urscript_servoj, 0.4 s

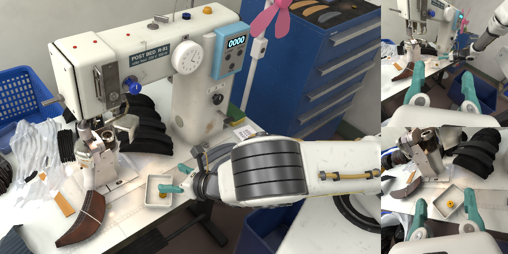R joints -58 69 -33 130 19 -60 -141, 465 -106 104, 89 3 -46, 3 -100 -1, 72. L joints 113 85 62 129 1 50 60, 340 208 245, 40 -91 -7, -92 -40 -3, 72. Torso joints 691. Camera 157 343 800, 38 -62 -68, -81 -58 8
servoj([-1.0106, 1.2046, -0.5776, 2.2672, 0.3387, -1.0465, -2.4578]) # right
rq_move(0) # right
servoj([1.9683, 1.4896, 1.0865, 2.2544, 0.0237, 0.8765, 1.0444]) # left
rq_move(0) # left
set_torso([0.691])

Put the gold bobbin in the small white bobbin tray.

halt
